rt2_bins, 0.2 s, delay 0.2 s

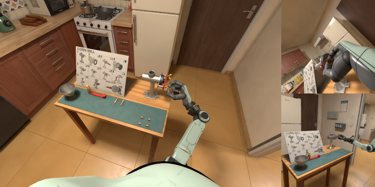R 654 187 164, -21 98 1, 92 20 34, 1, tips 23 41 129, 25 68 130, 8 54 75, -13 51 67. Base. Head 31 49. Camera 97 41 739, 56 34 -75, 52 -85 0

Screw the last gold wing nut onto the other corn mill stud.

0 127 131 128 128 128 128 254 128 128 128 128 128 128 128 128 128 128 128 128 128 128 128 128 128
